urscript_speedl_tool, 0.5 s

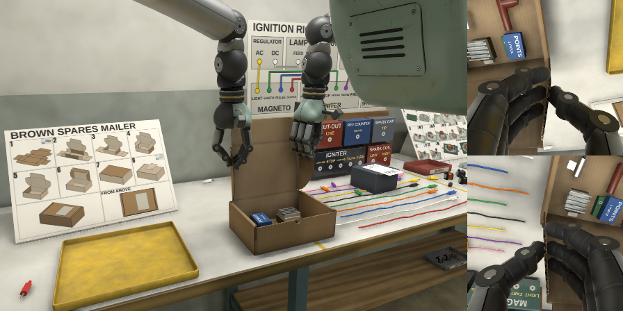R 205 217 880, -4 100 2, -78 -2 -62, 0, tips 0 -7 145, 23 9 146, 0 8 146, -23 7 147. L -2 216 791, 2 100 6, -99 3 -16, 0, tips 0 10 145, 23 -4 146, 0 -5 146, -23 -6 146. Base. Camera 416, 0 25 97, 100 1 0

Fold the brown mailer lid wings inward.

speedl(in_tool([-0.008, 0.032, 0.000, 0.11, 0.01, 0.79]), a=5) # right
rq_move(255) # right
set_thumb([0.000, 0.000, 0.000]) # right
set_index([0.000, 0.000, 0.000]) # right
set_middle([0.000, 0.000, 0.000]) # right
set_ring([0.000, 0.000, 0.000]) # right
speedl(in_tool([-0.006, -0.033, 0.001, -0.11, 0.01, -0.78]), a=5) # left
rq_move(255) # left
set_thumb([0.000, 0.000, 0.000]) # left
set_index([0.000, 0.000, 0.000]) # left
set_middle([0.000, 0.000, 0.000]) # left
set_ring([0.000, 0.000, 0.000]) # left
set_base([0.000, 0.000, 0.000])
